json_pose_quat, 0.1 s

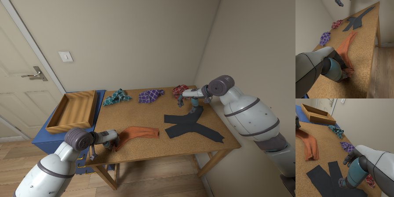R 634 -303 994, 0 0 -100, 82 57 0, 55, tips 21 20 153, 30 96 155, 6 96 154. L 511 174 829, 0 2 -100, -71 71 1, 0, tips 22 -51 153, 29 -72 154, 6 -71 155. Base. Head -6 41. Camera 166 -8 1506, 75 -8 -66, -10 -99 0
{"right": {"position": [0.634, -0.303, 0.994], "rotation": [0.002, 0.464, 0.886, -0.002], "gripper": 0.055, "thumb": [0.021, 0.020, 0.153], "index": [0.030, 0.096, 0.155], "middle": [0.006, 0.096, 0.154]}, "left": {"position": [0.511, 0.174, 0.829], "rotation": [0.002, -0.383, 0.924, 0.008], "gripper": 0.000, "thumb": [0.022, -0.051, 0.153], "index": [0.029, -0.072, 0.154], "middle": [0.006, -0.071, 0.155]}, "base": [0.000, 0.000, 0.000], "head": [-0.101, 0.720]}

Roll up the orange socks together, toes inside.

{"right": {"gripper": 0.056, "index": [0.030, 0.095, 0.155]}, "left": {"position": [0.517, 0.168, 0.843], "rotation": [-0.020, -0.382, 0.922, 0.058], "thumb": [0.025, -0.076, 0.142], "index": [0.029, -0.059, 0.149], "middle": [0.007, -0.061, 0.151]}}
